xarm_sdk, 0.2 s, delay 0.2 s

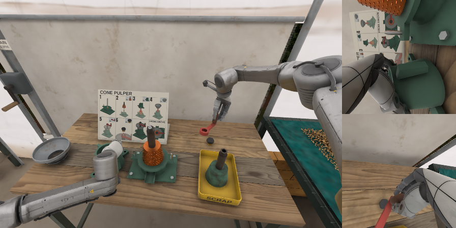R 759 -350 1041, -23 27 -93, 60 -71 -36, 19, tips 16 33 134, 25 68 136, 7 68 135, -11 63 132. L 677 216 940, 44 63 -64, -82 58 0, 100, tips 9 6 133, 26 -111 134, 7 -109 135, -11 -107 132. Base. Head -9 36. Camera 145 -13 1536, 80 -12 -59, -15 -99 0
right.set_servo_cartesian([758.8, -350.3, 1041.2, -159.1, -0.2, 40.2])
right.set_gripper_position(155)
right.move_thumb(15.7, 33.0, 133.9)
right.move_index(25.4, 67.8, 135.9)
right.move_middle(6.5, 68.3, 135.0)
right.move_ring(-11.0, 63.1, 131.5)
left.set_servo_cartesian([677.1, 215.9, 939.7, -179.7, 50.0, -124.9])
left.set_gripper_position(817)
left.move_thumb(9.4, 5.9, 133.0)
left.move_index(26.1, -110.8, 134.4)
left.move_middle(7.1, -109.3, 135.5)
left.move_ring(-10.7, -106.9, 131.8)
base.move(0.0, 0.0, 0.0)
head.move(-8.7, 35.5)

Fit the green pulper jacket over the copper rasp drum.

right.set_servo_cartesian([758.0, -350.4, 1042.5, -159.0, -0.2, 40.2])
right.set_gripper_position(31)
right.move_thumb(14.7, 48.9, 128.9)
right.move_index(24.0, 58.8, 132.5)
right.move_middle(6.5, 64.3, 133.8)
right.move_ring(-11.0, 63.3, 131.5)
left.set_servo_cartesian([677.0, 215.3, 1021.3, -180.3, 50.1, -125.3])
left.set_gripper_position(694)
left.move_thumb(7.4, -29.4, 132.5)
left.move_index(23.4, -77.8, 136.4)
left.move_middle(6.6, -89.2, 134.5)
left.move_ring(-10.7, -100.0, 132.7)
base.move(-0.1, -0.1, 0.0)
